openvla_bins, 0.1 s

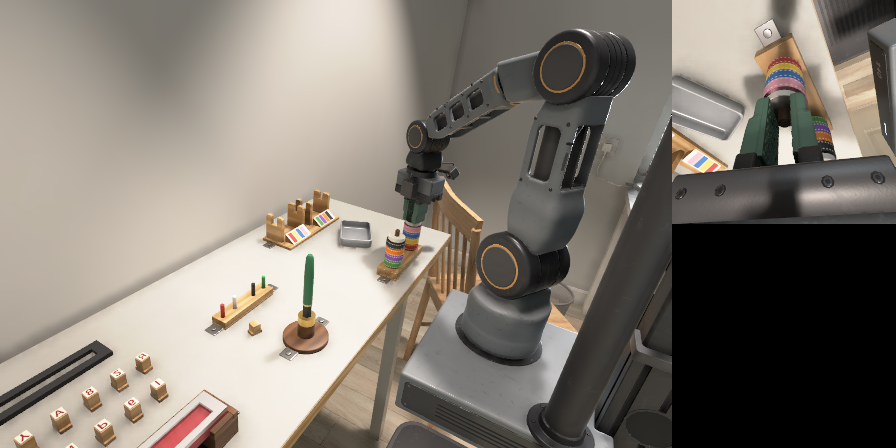R 183 -20 960, -8 90 44, 67 37 -64, 15. Base. Camera 494, 7 -90 -44

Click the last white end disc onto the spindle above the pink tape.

128 125 127 128 128 128 119 128 128 128
